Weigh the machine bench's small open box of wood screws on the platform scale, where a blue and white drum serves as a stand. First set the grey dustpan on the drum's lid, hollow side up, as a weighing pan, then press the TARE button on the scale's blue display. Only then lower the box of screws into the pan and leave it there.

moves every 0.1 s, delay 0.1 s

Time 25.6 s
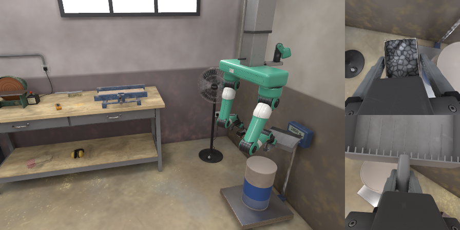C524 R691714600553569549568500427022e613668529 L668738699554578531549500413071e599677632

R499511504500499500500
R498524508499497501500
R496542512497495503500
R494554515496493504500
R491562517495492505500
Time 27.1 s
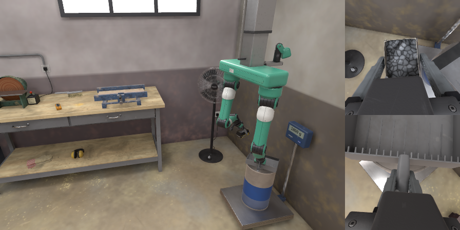C524 R678774610528585545585500447022e637680544 L668738699554578531549500413071e599677632

R499515499
R500510500
R500508500
R500505500
hold
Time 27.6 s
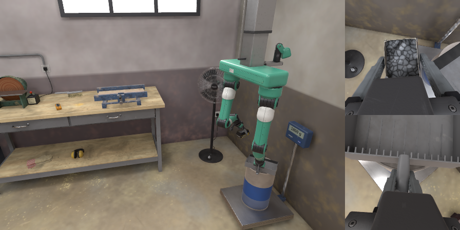C524 R677780610527586544585500448022e640681548 L668738699554578531549500413071e599677632

hold
hold
R500499500500500500500
hold
hold
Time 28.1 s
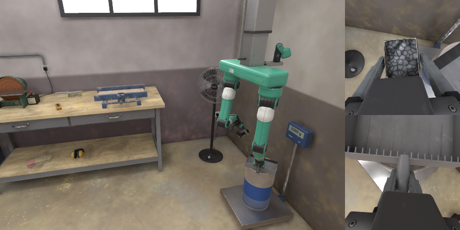C524 R677780610527586544585500448022e640681549 L668738699555578531549500413071e599677632

hold
R501500501500500500526
hold
hold
hold
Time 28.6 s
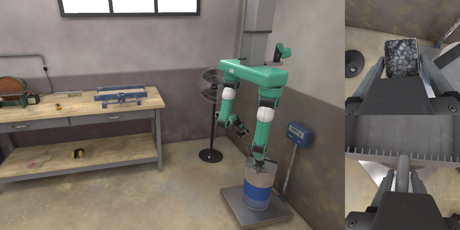C524 R678780610527586544585500448042e640681549 L668738699555578531549500413071e599677632

hold
R499493499
R498483498
R502468499500501500500
R508455503501502499500
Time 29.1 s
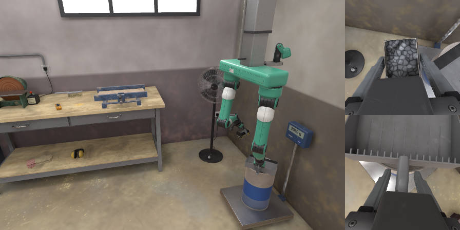C524 R677777610527586544585500448048e639680547 L668738699555578531549500413071e599677632

R522450512503505497500
R535452522505508495500
R548458529507510494500
R556463532508511493460
R560466532508512493460
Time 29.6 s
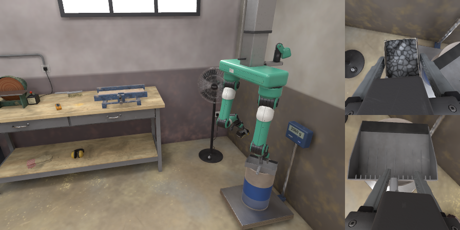C524 R688759616535582546580499441048e636679543 L668738699555578531549500413071e599677632

R561467529507512493460
R563467527507512493471
R563467524507512492500
R564466520507512492500
R564464517507512492500
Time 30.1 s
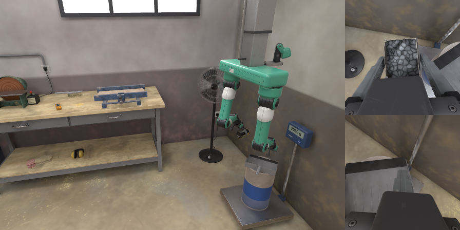C524 R713746628550573547570499428000e643681554 L668738699555578531549500413071e599677632

R564462513507511492500
R563461511507511492500
R562460508506511492500
R560460505506511493500
R552464502505510494500
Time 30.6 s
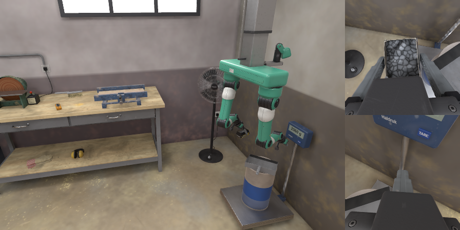C524 R738731632564563545558499418000e653681564 L668738699555578531549500413071e599677632

R541470500504508495500
R526480499502505496500
hold
R505496500
hold
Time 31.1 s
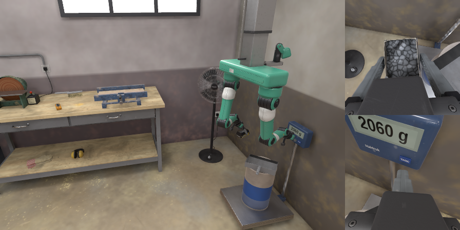C524 R751721633571557541551500414000e660679569 L668738699555578531549500413071e599677632

hold
hold
R506506504
R513513508501501500500
R521520514
R524523517501500499500
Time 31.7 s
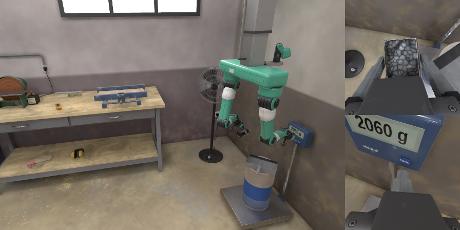C524 R754724634571557541550500413000e662678570 L668738699554578531549500413071e599677632

R523520516501500499500
R520514513
R515508508
R512504505
R509501503
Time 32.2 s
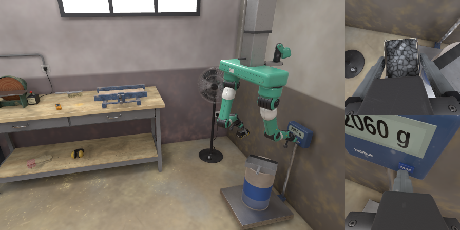C524 R762730639572555542550500413000e672673578 L668738699555578531549500413071e599677632

R508500502
hold
R504500501
R495500499
R486500497
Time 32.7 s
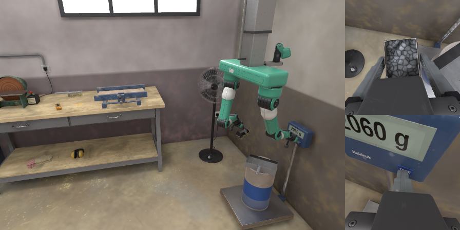C524 R764730639572556542550500413000e675671580 L668738698554578531549500413071e599677632

R480500496
R477500495
R483500497
R491499498
hold
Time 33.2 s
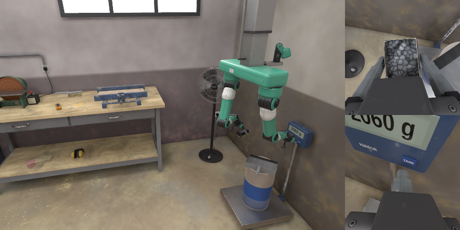C524 R757730638572556542550500413000e668675576 L668738699554578531549500413071e599677632

R499500500
hold
hold
R501503489500501501500 L503510496498500501500
R501506475499504502500 L506523490497500503500
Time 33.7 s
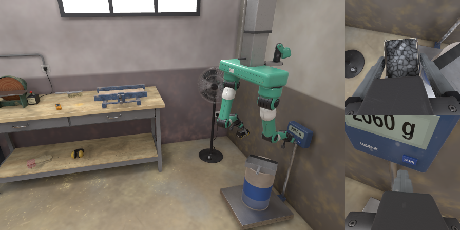C524 R756730638572556542550500413000e667676575 L668738699554578531549500413071e599677632

R501510457497507503500 L511539481496500505500
R500512444496509504540 L513549473495501507500
R496513436496510505540 L516554466495504508500
R493513432496511506540 L518553460496507507500
R488513431496511507540 L523540453498513506500
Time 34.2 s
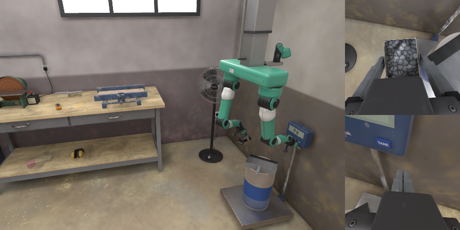C524 R756734619573561532541499409008e663678569 L673755690549584526548499412071e598679639

R484512431497512507540 L527525448499518503500
R478510432497511507540 L529511444500523502500
R474508434497511507536 L529504442499525501500
R468506436498511508500 L529500441500525500500
R465505439498510508500 L529499439499525500500
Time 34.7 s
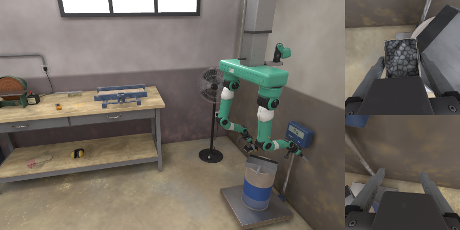C524 R748738592570569519527499404079e651681560 L683764669550586512523500403071e601680648

R461502443499510508500 L530499437500525500500
R459500449499509508500 L530501435499525500500
R462498459500508507500 L528511440500522500500
R469498470500506506500 L524522448499517500500
R480498482 L516529463500511500500
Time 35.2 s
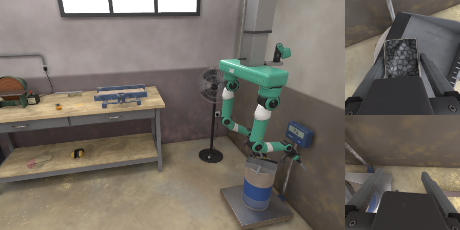C524 R733739571564576510515500401080e636681555 L695767645551586496491500400071e610681652

L509529477
L504522489500503500500
L501514496
L500509499
L500506500
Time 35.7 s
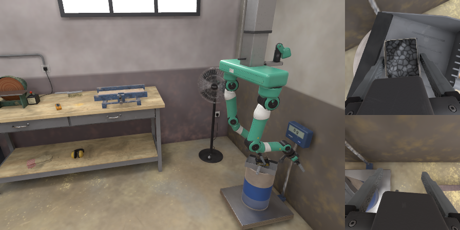C524 R729739568562578508513500401080e631680555 L698777637551586492484500401071e623681650

L500506500
L500505500
hold
hold
hold
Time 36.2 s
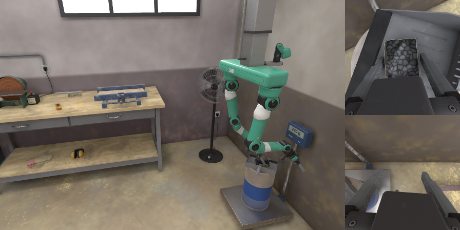C524 R729738568562578508513500401080e631680555 L698779637551586492484500401071e627680649

hold
L500499500500500500500
hold
hold
hold
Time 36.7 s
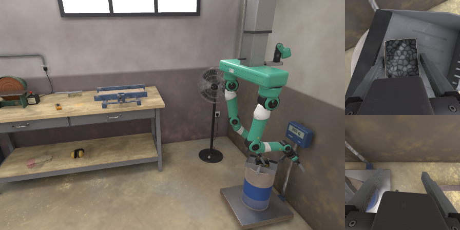C524 R729738568562578508513500401080e631680555 L698779637551586492484501401071e626680649

L500500500500500500510
hold
hold
hold
hold
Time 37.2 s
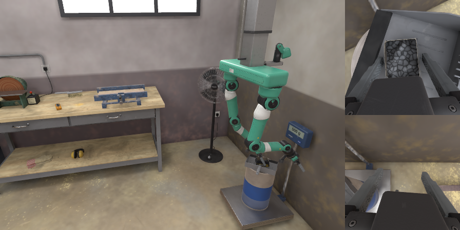C524 R729738568562578508513500401080e631680555 L698779637551586492484501401080e626680649

L498497501
L495492501499500500500
L489483502
L482473502
L474464503
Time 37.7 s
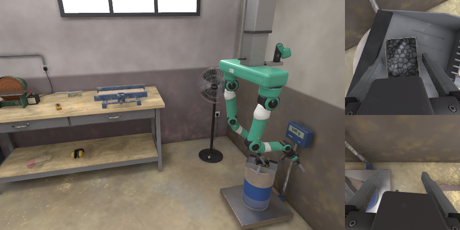C524 R729738568562578508513500401080e631680555 L696776637551586492484500401080e622681650

L468457504
L465454505
L464453506
L469459505
R500500500 L475467504
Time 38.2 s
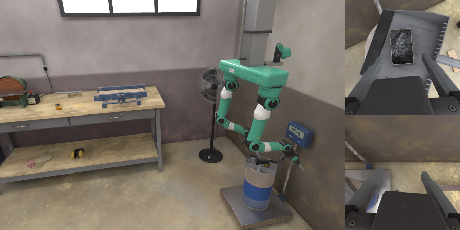C524 R729739568562578508513501401080e631680555 L684759639551586491484500401080e600680654

L485479502
L492489501
hold
hold
hold
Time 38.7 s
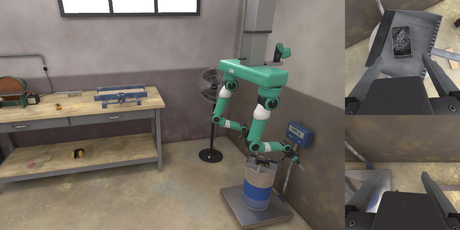C524 R729739568562578508513500401080e631680555 L678752640551586491484500401080e591678656

hold
hold
hold
L501499500
hold
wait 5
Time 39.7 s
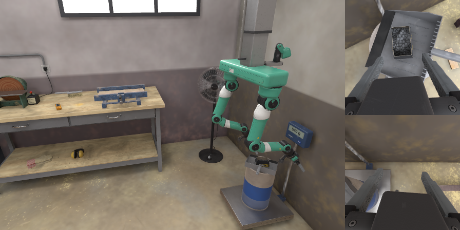C524 R729739568562578508513500401080e631680555 L679751640551586491484500401080e591678656

hold
hold
hold
hold
hold
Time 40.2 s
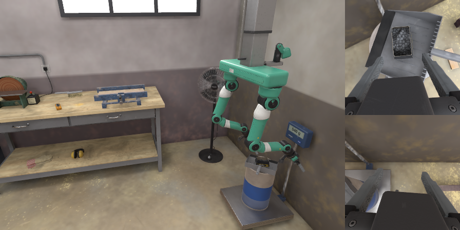C524 R729739568562578508513500401080e631680555 L679751640551586491484500401080e591678656

done
